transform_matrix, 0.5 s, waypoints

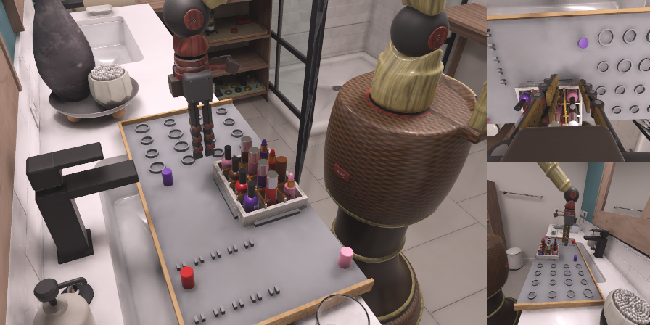R 595 -64 143, -1 0 -100, -15 -99 0, 40. Base. Camera 874 585 648, -40 -67 -63, -86 52 0
matrix: 0.989 -0.149 -0.009 0.595 -0.149 -0.989 0.004 -0.064 -0.009 -0.003 -1.000 0.143; gripper: 0.040
base: 0.000 0.000 0.000

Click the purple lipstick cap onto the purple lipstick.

matrix: 0.991 -0.132 0.001 0.661 -0.132 -0.991 -0.001 -0.114 0.001 0.001 -1.000 0.098
